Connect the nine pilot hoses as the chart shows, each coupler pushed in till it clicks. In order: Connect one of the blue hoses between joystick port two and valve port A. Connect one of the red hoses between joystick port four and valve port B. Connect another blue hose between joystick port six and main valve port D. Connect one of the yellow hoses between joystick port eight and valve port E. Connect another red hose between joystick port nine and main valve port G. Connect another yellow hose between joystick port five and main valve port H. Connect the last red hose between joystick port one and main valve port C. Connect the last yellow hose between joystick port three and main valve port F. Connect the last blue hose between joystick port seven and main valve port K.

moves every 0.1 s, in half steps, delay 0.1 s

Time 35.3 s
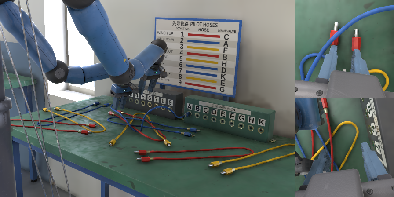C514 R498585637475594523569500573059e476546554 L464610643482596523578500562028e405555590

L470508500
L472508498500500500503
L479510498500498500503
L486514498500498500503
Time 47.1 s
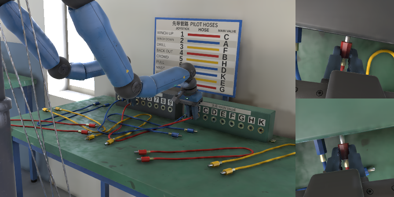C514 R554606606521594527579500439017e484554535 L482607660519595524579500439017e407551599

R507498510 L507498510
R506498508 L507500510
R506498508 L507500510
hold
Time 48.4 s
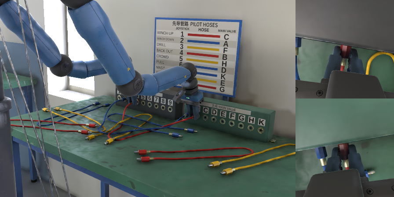C514 R555606607521594527579500439017e486552537 L483607661518595524579500439017e409548601

R525502534 L527502537
R528502539 L530502538
R528502539 L529502536
R528502534504500495500 L528502534505500496500
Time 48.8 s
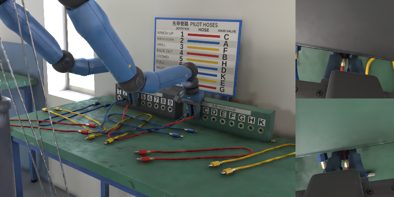C514 R556606608520594526579500439017e489550539 L484607662517596523579500439017e412545603

R522500531503500498500 L525502531
R518500524503500498500 L519502523505500496500
R511500515 L511502515
R504498505 L505502506
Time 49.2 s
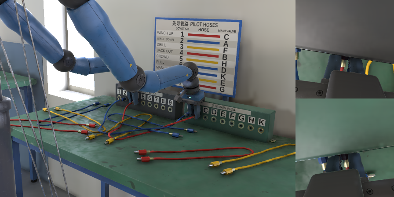C514 R556606609520595525579500439017e488551539 L484607663517596522579501439017e411546602

R497498500 L499500498
R495498496 L496500495
R495498496 L495500496
hold
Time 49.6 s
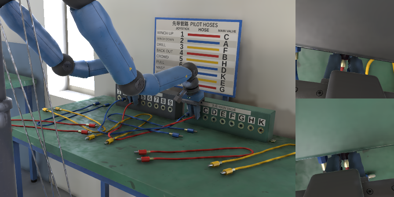C514 R556606609521594527579500439017e486553537 L484607663518595524579500439017e409549600

hold
R496498498500500500517 L498500497500500500517
R497496500 L499500498
hold
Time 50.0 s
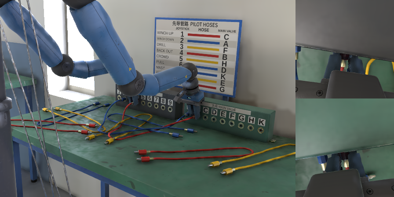C514 R556606609521594527579500438017e486553537 L484607663518595524579500439020e409549600

hold
hold
hold
hold
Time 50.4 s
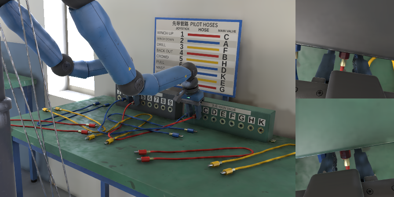C514 R555606608521594527579500438034e486553537 L484607662518595524579500439034e409549600

hold
hold
hold
R498490497 L497488500
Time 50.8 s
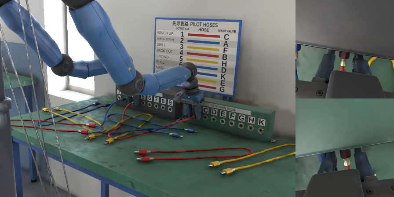C514 R555606608521594527579500439034e486553537 L484607662518595524579500439034e409549600

R496476495 L495474496
R494454492 L494454492
R492434489 L493436488
R489424485500504500500 L491422481500502500500
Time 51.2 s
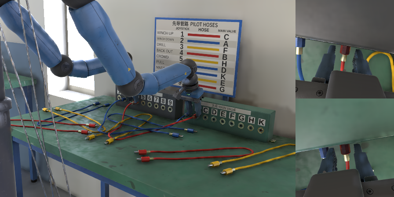C514 R554598607521594527579500439034e485554536 L483600661518595524579500439034e408550599

R489426481500510500500 L494420472500508500500
R490442480498524501500 L503436453500516500500
R490464480497538502526 L510458433498526501526
R491484477498552504500 L521478413497536502500
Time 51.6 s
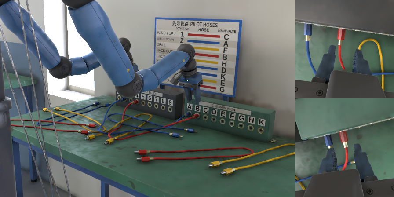C514 R552584603525594523570500428034e484554536 L483584653521595522573500432034e407552596

R492500476498562504500 L530492399500544503500
R491506474498564504500 L533500392500548503500
R491504474498564504500 L533500392498548501500
R490504475498566504500 L530500392497548502500
